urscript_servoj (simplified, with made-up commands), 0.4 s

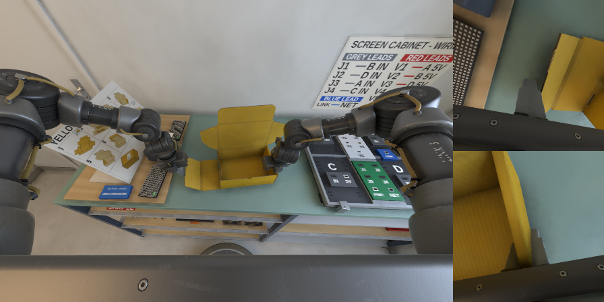R joints 89 28 -123 108 -52 -26 -22, 511 -207 21, 29 3 -96, 11 -99 0, 10. L joints 95 30 -125 110 -50 -5 -8, 467 204 48, 1 -14 -99, 11 -98 14, 0. Torso joints 818. Base. Head 0 52. Camera 120 3 647, 62 0 -79, 0 -100 0
right: servoj([1.5483, 0.4952, -2.1383, 1.8849, -0.9155, -0.4609, -0.3778])
right: rq_move(233)
left: servoj([1.6620, 0.5281, -2.1846, 1.9137, -0.8721, -0.0796, -0.1423])
left: rq_move(255)
set_torso([0.818])
set_base([0.000, 0.000, 0.0000])
set_head([-0.0013, 0.9076])

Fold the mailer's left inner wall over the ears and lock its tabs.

right: servoj([1.5060, 0.5070, -2.1520, 1.8668, -0.8471, -0.5389, -0.4361])
left: servoj([1.6104, 0.5295, -2.1385, 1.8785, -0.8993, -0.0955, -0.1661])
left: rq_move(254)
set_torso([0.817])
set_base([0.000, 0.000, 0.0004])
